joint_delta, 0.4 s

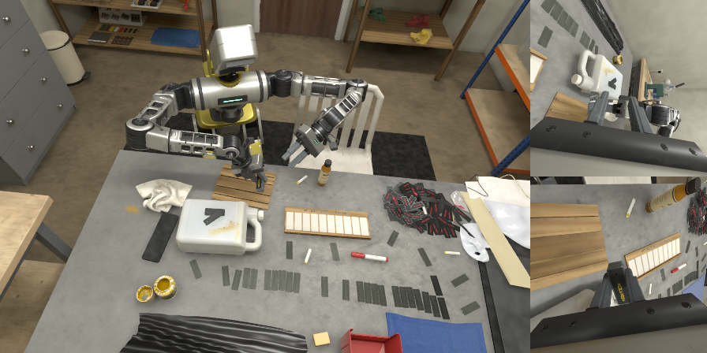R joints 110 25 -104 107 104 -50 -81, 415 43 860, 12 48 -87, 30 82 49, 24. L joints 95 69 -78 116 -58 43 41, 451 128 996, 38 -82 -43, -21 -53 82, 35. Torso joints 242. Base. Camera 1090 -158 1848, -56 18 -81, 25 97 4

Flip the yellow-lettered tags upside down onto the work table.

R347692706511707594118476 L247378636381885469188500 T498 B500500500
